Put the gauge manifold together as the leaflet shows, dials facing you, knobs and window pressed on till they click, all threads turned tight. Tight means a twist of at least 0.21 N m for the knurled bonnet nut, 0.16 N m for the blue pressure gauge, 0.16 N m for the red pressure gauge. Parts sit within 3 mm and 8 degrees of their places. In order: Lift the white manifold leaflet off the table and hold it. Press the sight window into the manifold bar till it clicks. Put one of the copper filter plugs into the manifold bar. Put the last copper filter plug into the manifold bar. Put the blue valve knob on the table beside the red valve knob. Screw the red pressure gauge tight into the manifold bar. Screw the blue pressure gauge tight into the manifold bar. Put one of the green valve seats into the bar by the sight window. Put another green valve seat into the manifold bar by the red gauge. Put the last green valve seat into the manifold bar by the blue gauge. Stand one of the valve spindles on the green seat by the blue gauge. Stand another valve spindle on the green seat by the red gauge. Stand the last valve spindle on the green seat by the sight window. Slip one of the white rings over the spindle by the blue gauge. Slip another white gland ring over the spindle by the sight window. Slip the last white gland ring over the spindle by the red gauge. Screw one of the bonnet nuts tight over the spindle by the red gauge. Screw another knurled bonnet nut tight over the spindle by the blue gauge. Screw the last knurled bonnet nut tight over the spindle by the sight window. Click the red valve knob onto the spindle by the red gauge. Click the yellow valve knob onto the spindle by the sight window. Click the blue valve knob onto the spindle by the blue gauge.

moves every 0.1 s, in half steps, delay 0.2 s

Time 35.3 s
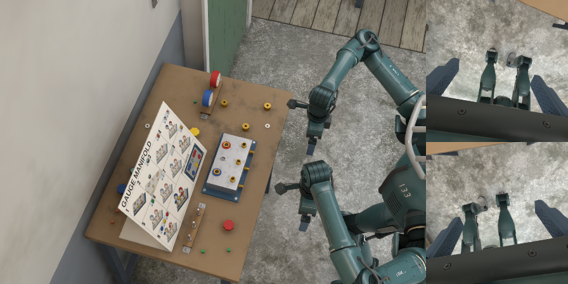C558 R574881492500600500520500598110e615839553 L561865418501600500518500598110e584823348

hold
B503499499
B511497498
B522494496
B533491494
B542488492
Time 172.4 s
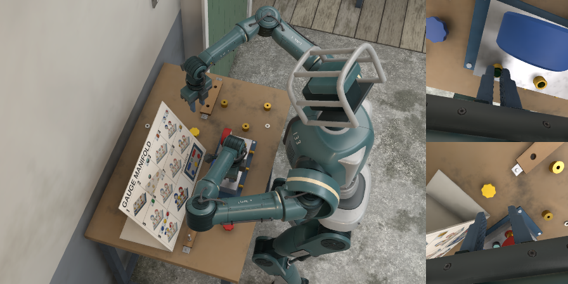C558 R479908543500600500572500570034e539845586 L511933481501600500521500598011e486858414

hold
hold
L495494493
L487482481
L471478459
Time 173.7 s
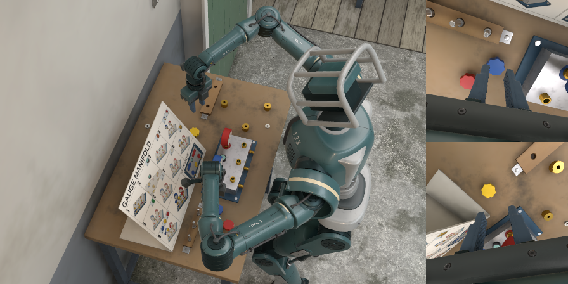C558 R479908543500600500572500570034e540845586 L491930452501600501521499598024e502857378

L439506415
L449512427
L463518447
L479518471498500501500e505500496
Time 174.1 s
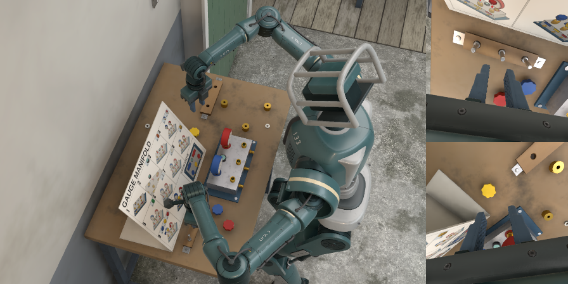C558 R479908543500600500572500570034e540845586 L478931434501600501521499598024e511859368

L492510488
hold
hold
hold
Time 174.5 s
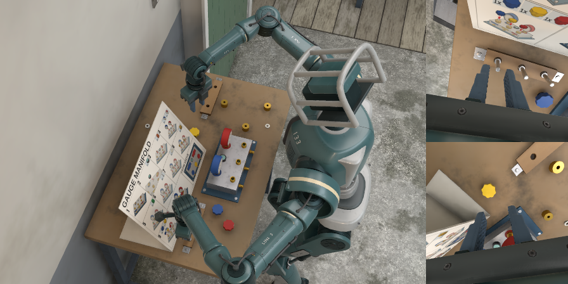C558 R479908543500600500572500570034e539845586 L474934428501600500521500598024e512859367

L503520503
L506538504
L503534503
L501516502
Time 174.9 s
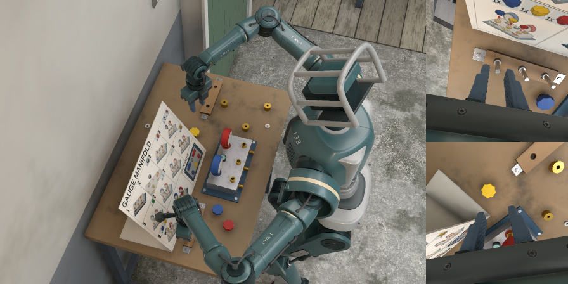C558 R479908543500600500572500570034e539845586 L475938429501600500521500598024e511860368

hold
hold
L500500500500500500476
hold
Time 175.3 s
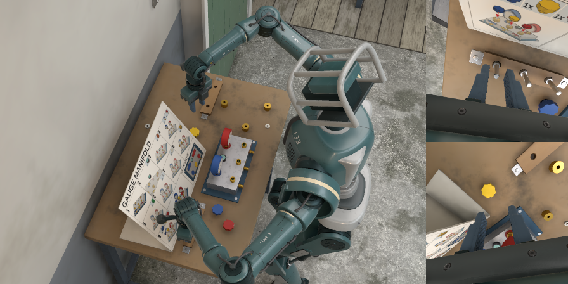C558 R479908543500600500572500570034e539845586 L475940429501600500521500598024e511861368

hold
hold
hold
hold
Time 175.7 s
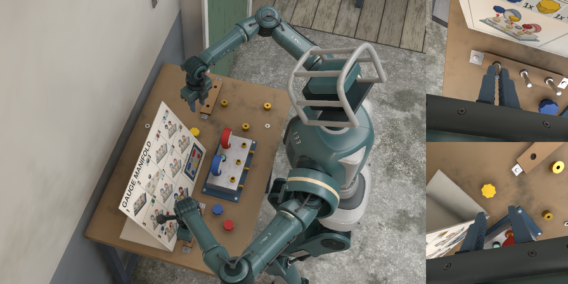C558 R479908543500600500572500570034e539845586 L475940429501600500521500598006e511861368

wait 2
L500476500
L503452503
L513432519
L525426536
L541438556e480474522
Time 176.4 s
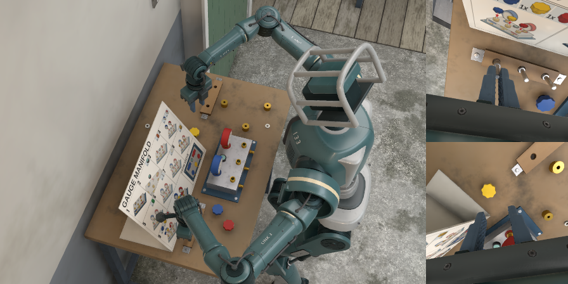C558 R479908543500600500572500570034e539845586 L475933430501600500521500598006e512859368

L552460571e468476535
L557480580e458480549
L559492583e455482552
L559496583
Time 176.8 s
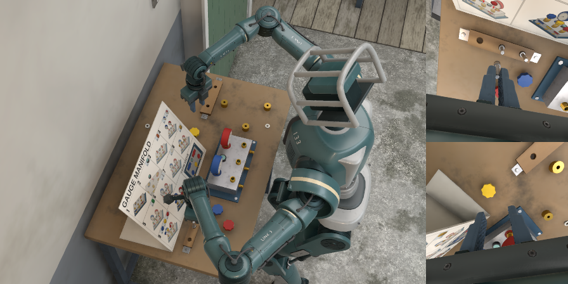C558 R479908543500600500572500570034e539845586 L484922442500600499521500598006e506854374

L559498585
L561500585
L561500583
L559502583e461486594
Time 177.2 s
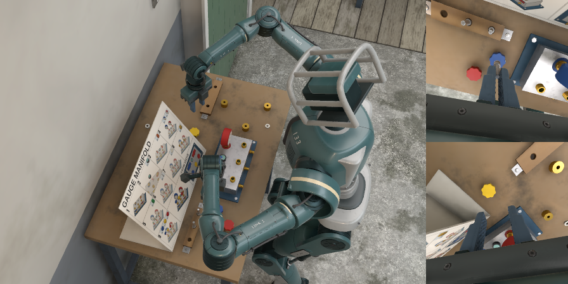C558 R479908543500600500572500570034e539845586 L497921460501600499521501598006e495851390

L557506580
L543512561
L528518539
L513514519
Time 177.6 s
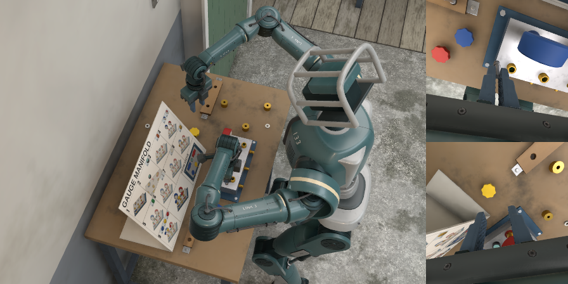C558 R479908543500600500572500570034e539845586 L509922477501600499521501598006e488850410

hold
hold
hold
L500504500
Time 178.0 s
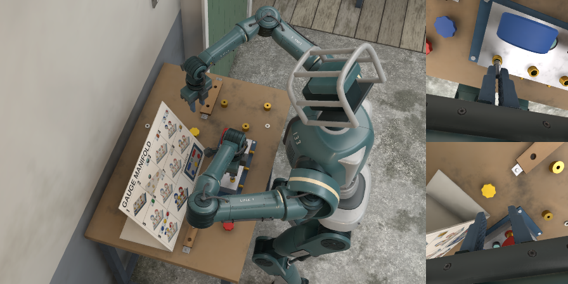C558 R479908543500600500572500570034e539845586 L511924481501600500521500598006e487851413

L500508500
L500512500
L498512501
L500508500
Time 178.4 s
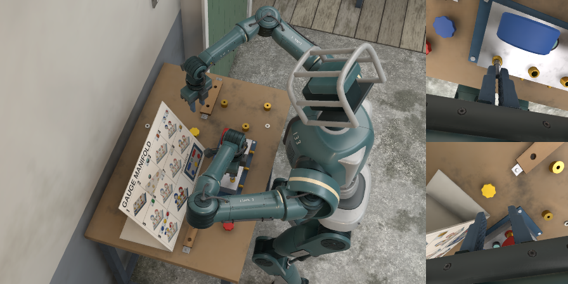C558 R479908543500600500572500570034e539845586 L511926481501600500521500598006e487852413

hold
hold
hold
L500510500
L500516500500500500512
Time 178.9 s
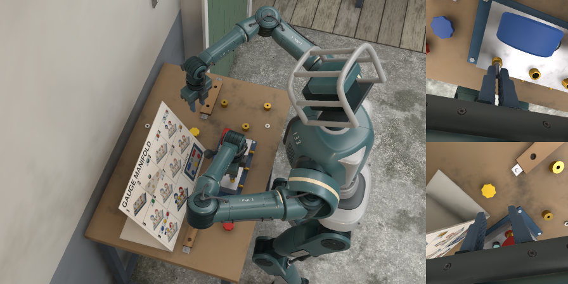C558 R479908543500600500572500570034e539845586 L511927481501600500521500598006e487853413

L498512501
hold
L500500500
L500496500
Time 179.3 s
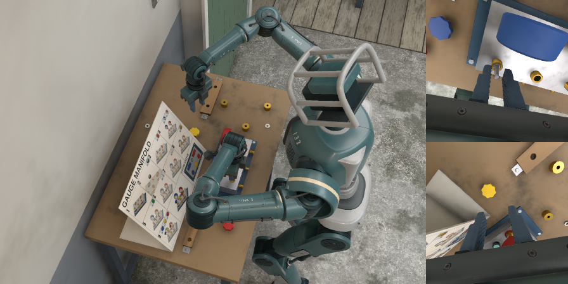C558 R479908543500600500572500570034e539845586 L511929481501600500521500598018e487854413

L500478500
L496460495
L477460476
L453476457500500500505
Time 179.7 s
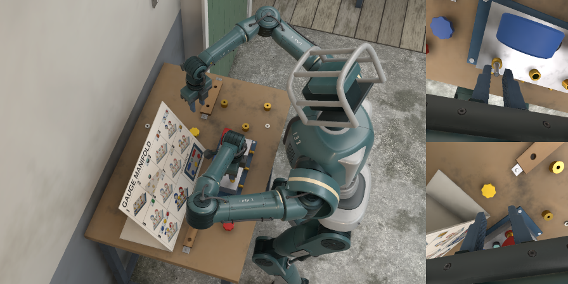C558 R479908543500600500572500570034e539845586 L511924481501600500521500598018e487852412

L437498441e522498424
L431516435
L431524435
L433528436
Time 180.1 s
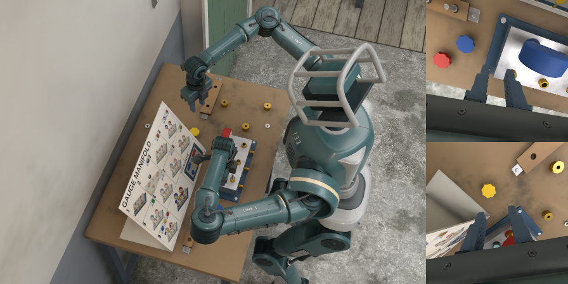C558 R479908543500600500572500570034e539845586 L499923470501600500521500598023e492851397

L433530436
L437534441
L453534455
L469530473
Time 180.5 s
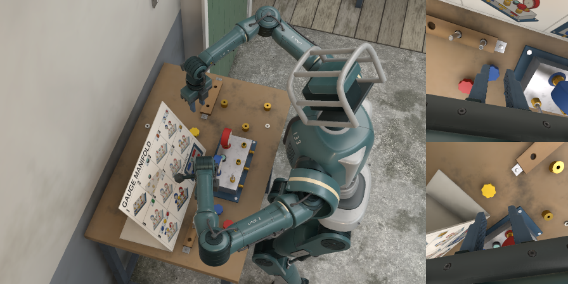C558 R479908543500600500572500570034e539845586 L485930456501600500521500598023e497856385

L485518488
hold
hold
hold
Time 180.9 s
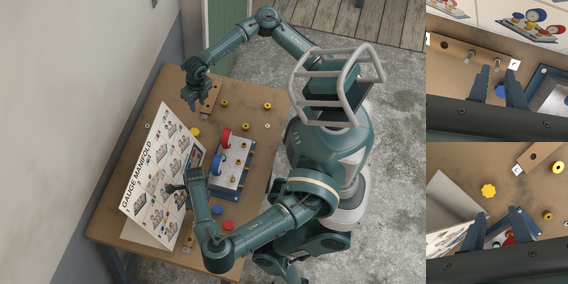C558 R479908543500600500572500570034e539845586 L481934452501600500521500598023e498858383

hold
L503520501
L504540501e494512508
L504536501e494508508
L500516500
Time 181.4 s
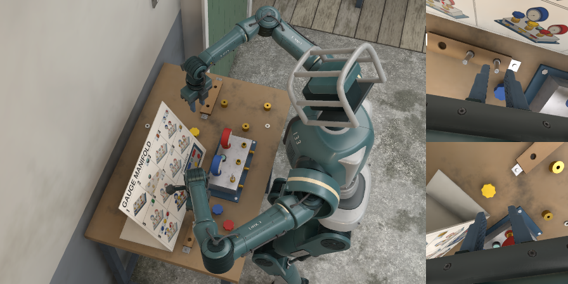C558 R479908543500600500572500570034e539845586 L482938453501600500521500598023e498859384

hold
hold
L500500500500500500476
hold
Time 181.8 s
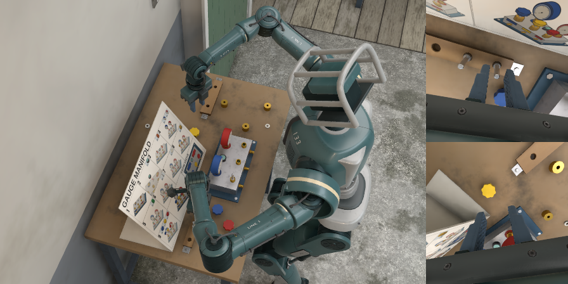C558 R479908543500600500572500570034e539845586 L482940453501600500521500598023e498860384

hold
hold
hold
hold
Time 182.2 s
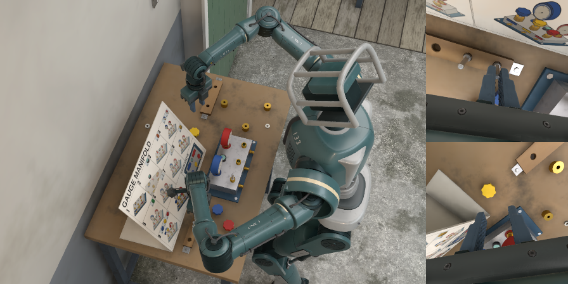C558 R479908543500600500572500570034e539845586 L482940453501600500521500598006e498860384

L500476500
L501448502
L510422505
L522408514
L541414526
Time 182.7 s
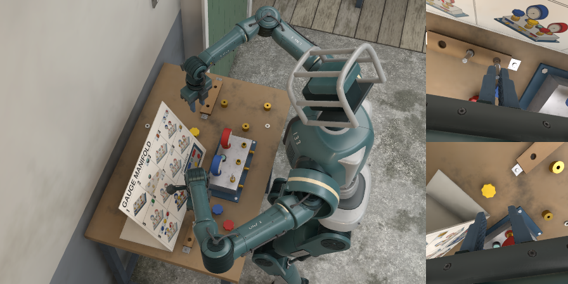C558 R479908543500600500572500570034e539845586 L482930453501600500521500598006e499856383

L561432540e490462525
L572454555e479462543
L575474565
L576490573
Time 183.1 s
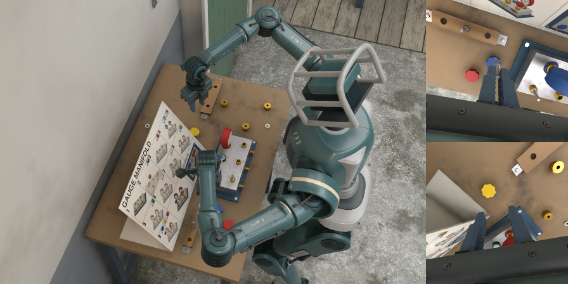C558 R479908543500600500572500570034e539845586 L494915461500600500521500598006e497848388

L572496579
L568498584
L561498589e477484612
L552500594e485488615
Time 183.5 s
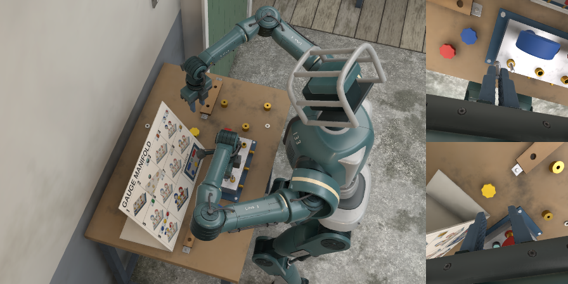C558 R479908543500600500572500570034e539845586 L511914480500600499521501598006e489845407

L544500597502500499500e496490616
L537502601
L529506602
L522520598
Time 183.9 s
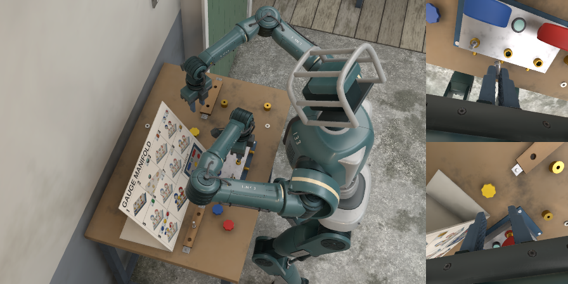C558 R479908543500600500572500570034e539845586 L519914498500600499521501598006e488843433

L514534588
L507546557
L502546525
L498530505
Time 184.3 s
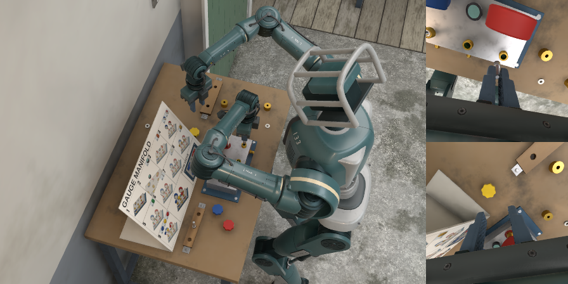C558 R479908543500600500572500570034e539845586 L523922517501600499521501598006e491848451

hold
L497502499
hold
hold
hold
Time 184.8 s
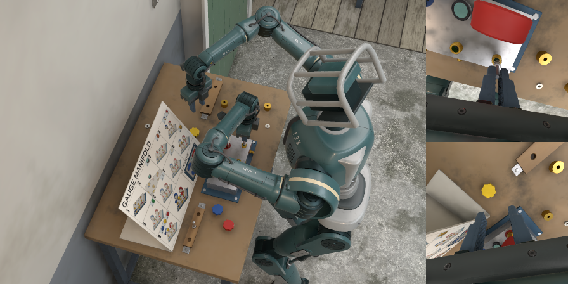C558 R479908543500600500572500570034e539845586 L522924517501600500521500598006e490850452

L498504501
L498508501
L498512501
L500512500
L500508500
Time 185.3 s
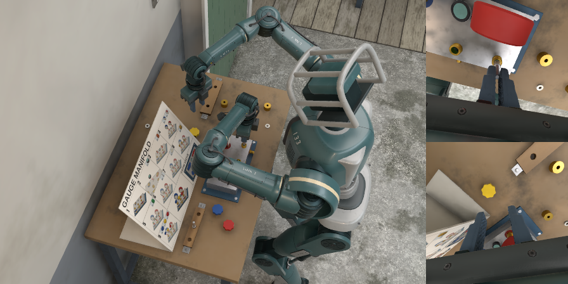C558 R479908543500600500572500570034e539845586 L522926517501600500521500598006e490851452

L500504500
hold
hold
L500508500
L500516500500500500512
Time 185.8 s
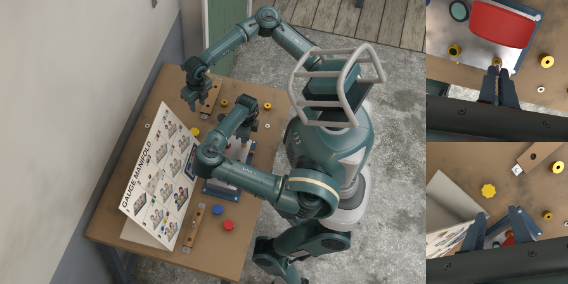C558 R479908543500600500572500570034e539845586 L522927517501600500521500598006e490852452

L500512500
hold
L500500500
L500496500
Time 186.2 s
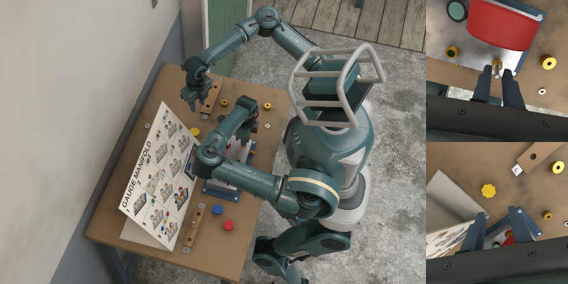C558 R479908543500600500572500570034e539845586 L522929517501600500521500598018e490853453

L499476498
L499456490
L494450458
L487456426500500500505e486464424
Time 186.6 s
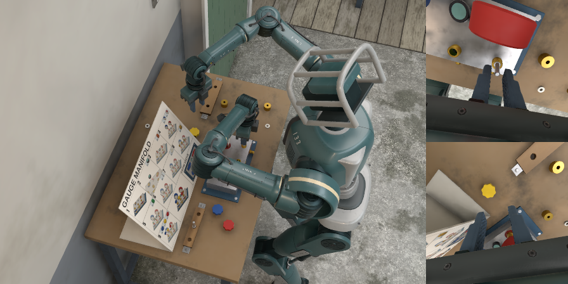C558 R479908543500600500572500570034e539845586 L522924516501600500521500598018e490850451

L482474405e487472407
L476494400
L469508399
L463514401
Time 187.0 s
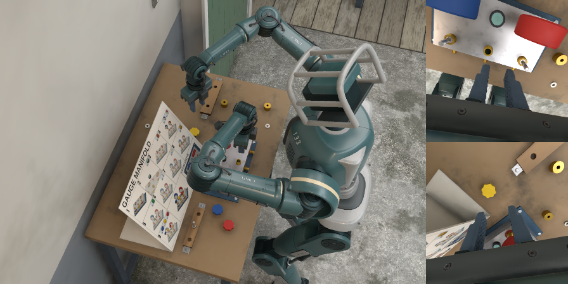C558 R479908543500600500572500570034e539845586 L518918498500600500521500598023e487845432

L459516402
L454514406
L449514408e527508389
L443516410
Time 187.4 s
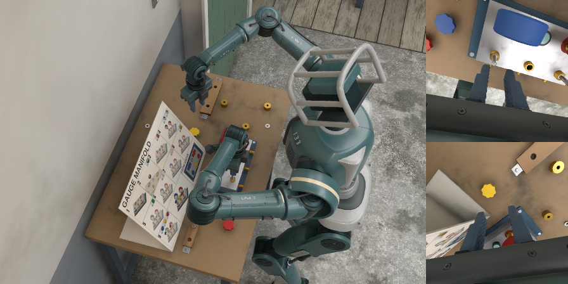C558 R479908543500600500572500570034e540845586 L510921477501600501521499598023e489848407

L439514415
L435514417
L430514421
L428518426
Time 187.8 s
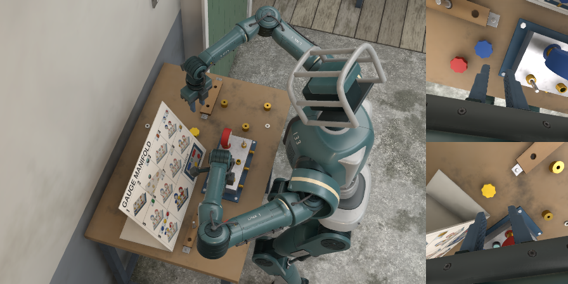C558 R479908543500600500572500570034e539845586 L497924459501600501521499598023e497851386

L423522431e532512457
L426526439e522506473
L445532458e510510486
L470534474
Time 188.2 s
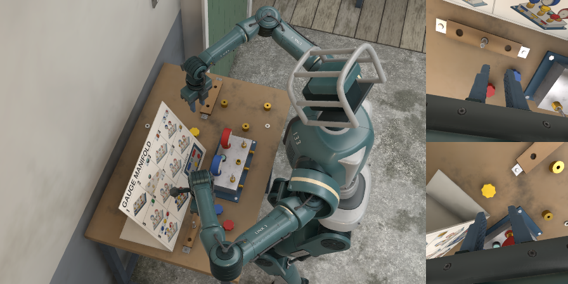C558 R479908543500600500572500570034e540845586 L480930442501600500521499598023e505854375

L488524491
hold
hold
hold
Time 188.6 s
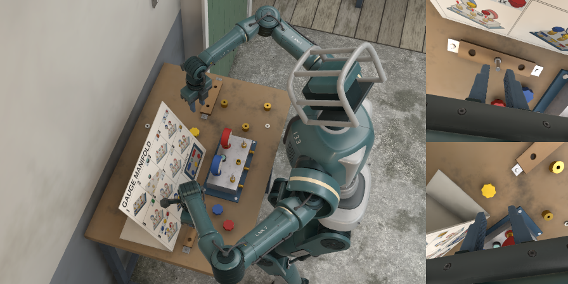C558 R479908543500600500572500570034e539845586 L478934440501600500521500598023e505856375

hold
L501520502
L501538504
L501534502
L500516500
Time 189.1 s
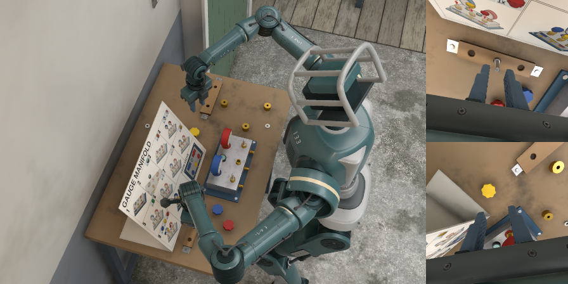C558 R479908543500600500572500570034e539845586 L478937441501600500521500598023e504858376

hold
L502502499
L500502500500500500476
L500500500
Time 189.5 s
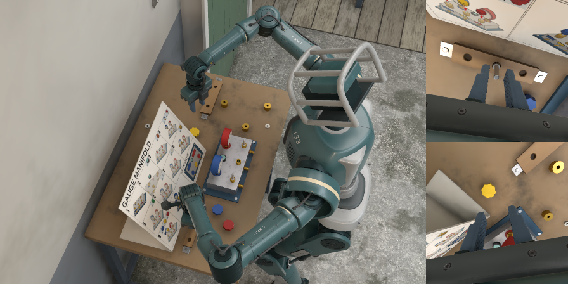C558 R479908543500600500572500570034e539845586 L478940441501600500521500598023e504858376

hold
hold
hold
hold
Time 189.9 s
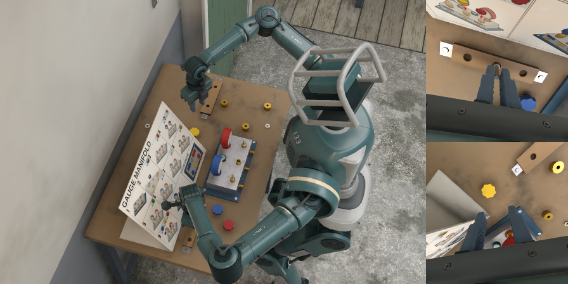C558 R479908543500600500572500570034e539845586 L478940441501600500521500598007e504859376

hold
hold
L500476500
L503448501
L507420508
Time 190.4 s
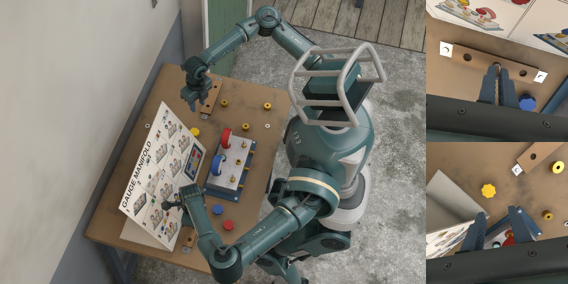C558 R479908543500600500572500570034e539845586 L478938441501600500521500598006e504858376

L513408519
L527414541e490462520
L541432562
L552458577
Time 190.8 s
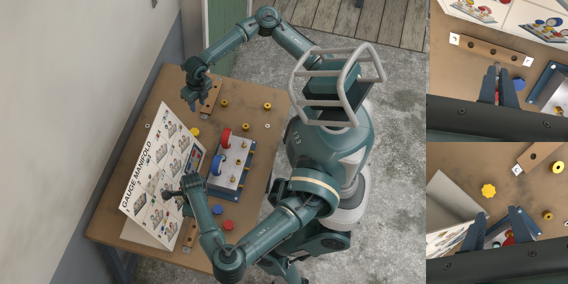C558 R479908543500600500572500570034e539845586 L481920445501600500521499598006e505852376

L557480586
L558494588e457476578
L559500590e460478586
L561502589e463484595
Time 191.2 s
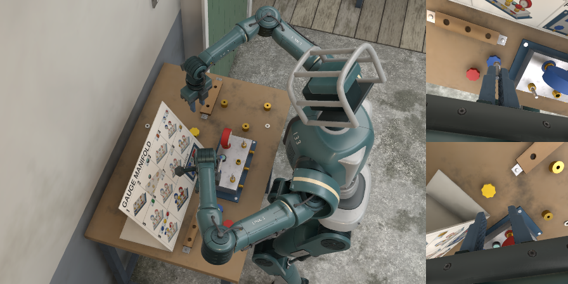C558 R479908543500600500572500570034e539845586 L492915463501600499521500598006e496846390

L561504591e467488600
L561504589e475490604
L561508589e482494606
L558516588e489500608
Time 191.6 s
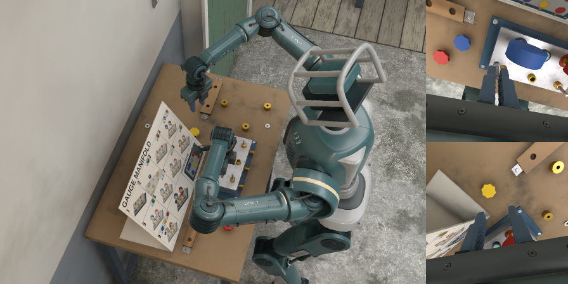C558 R479908543500600500572500570034e539845586 L505915482501600499521501598006e489843412

L554524581
L535536553
L517542526
L505528507
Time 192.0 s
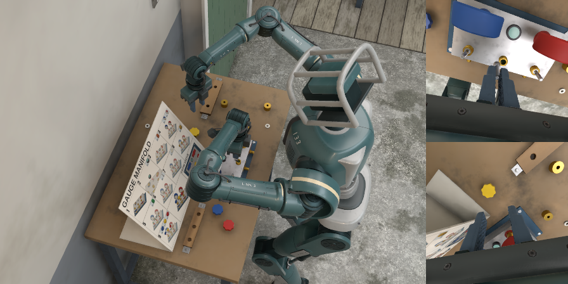C558 R479908543500600500572500570034e539845586 L516920498501600499521501598006e487844432

hold
hold
hold
L497504499
L497510499
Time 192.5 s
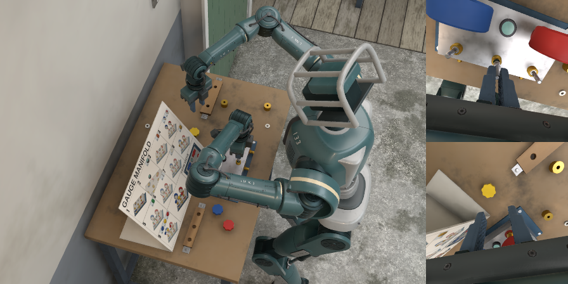C558 R479908543500600500572500570034e539845586 L517924499501600500521500598006e487846434

L497514499
L500514500
L500510500
hold
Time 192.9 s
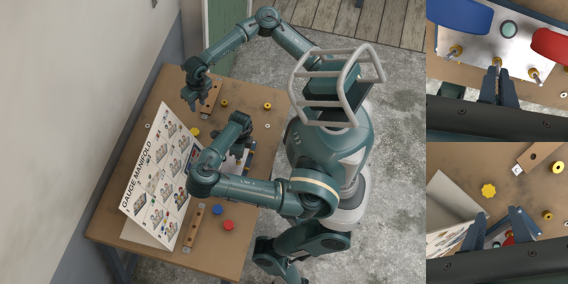C558 R479908543500600500572500570034e539845586 L516926499501600500521500598006e487848434

hold
hold
L500508500
L500514500500500500512
L498512501
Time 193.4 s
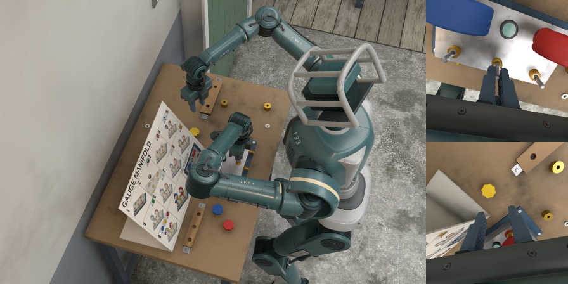C558 R479908543500600500572500570034e539845586 L516927499501600500521500598006e487849434

hold
L500500500
R497502503500498500500 L502496499
R484510514499492504500 L501476497
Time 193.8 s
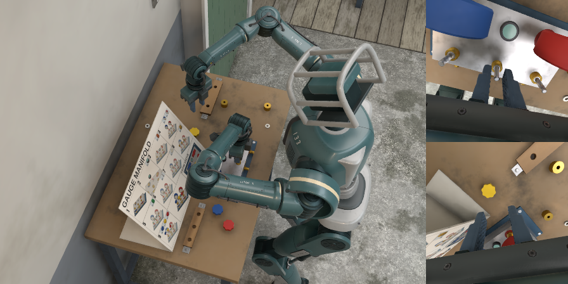C558 R479908543500600500572500570034e539845586 L516929499501600500521500598018e487849435

R467520526501484510500 L498456488
R445532538501474516500 L490452459
R428542544501466521500 L483464426500500500537e504474414
R418546539503462522500 L475486405e510484395
